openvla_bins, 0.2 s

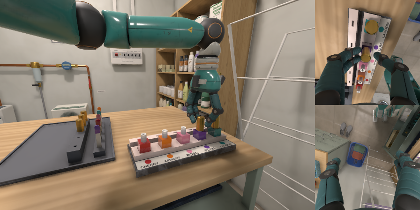R 347 -102 -160, 0 97 25, -70 -17 69, 126, tips 0 -75 146, 12 74 147, -12 74 147. L 134 45 402, 0 97 25, 49 22 -85, 28, tips 0 23 145, 12 -22 147, -12 -22 147. Base. Head 45 14. Camera 238, 0 -97 -25

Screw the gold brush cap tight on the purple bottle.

128 128 128 128 128 128 255 128 128 128 128 128 128 128 128 128 129 128 129 128 50 108 58 128 128 128 128 128 128 128 128 128 128 128 128 128 128
